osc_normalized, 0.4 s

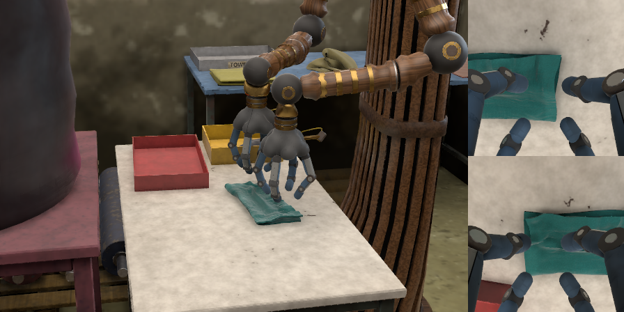R 374 172 91, 0 -1 -100, 48 88 0, 59, tips 0 -39 179, 39 0 179, 0 39 179, -39 0 179. L 319 370 90, -1 1 -100, -88 48 1, 64, tips 0 40 178, 44 0 179, 0 -43 179, -41 0 178. Base. Camera 603 2006 808, -8 -93 -35, -100 9 1

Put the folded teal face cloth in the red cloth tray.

[0.005, 0.007, 0.002, -0.003, 0.002, -0.011, 0.40, 0.000, 0.000, 0.000, 0.000, 0.000, 0.000, 0.000, 0.000, 0.000, 0.000, 0.000, 0.000, 0.004, -0.018, 0.011, -0.015, -0.001, -0.001, 0.59, 0.000, -0.042, -0.013, -0.063, 0.000, -0.025, 0.000, 0.065, -0.025, 0.065, 0.000, -0.020, 0.000, 0.000, 0.000]
